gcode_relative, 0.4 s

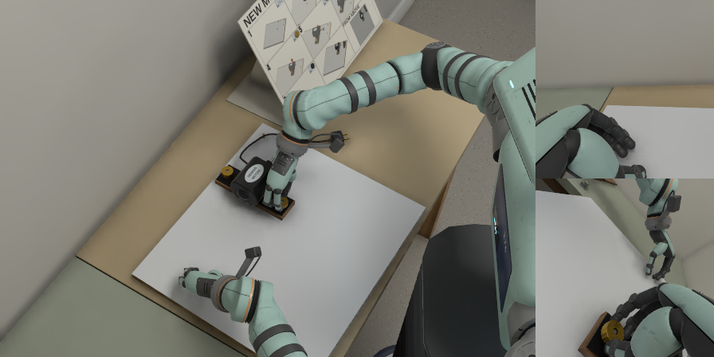R 456 -244 46, 1 1 -100, 50 87 1, 13, tips 13 26 103, 23 55 106, 4 50 104. L 586 -68 32, 6 -62 -78, -100 -8 -2, 19, tips 12 -23 104, 17 -55 105, 3 -55 105. Base. Camera 392 618 1336, 6 -58 -82, -99 -10 0

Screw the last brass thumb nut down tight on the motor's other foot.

T1 G91 G1 X0.0 Y0.0 Z0.0 A-0.3 B0.1 C-1.6 S0.0
T2 G91 G1 X0.0 Y0.0 Z0.0 A0.0 B0.0 C0.0 S28.7
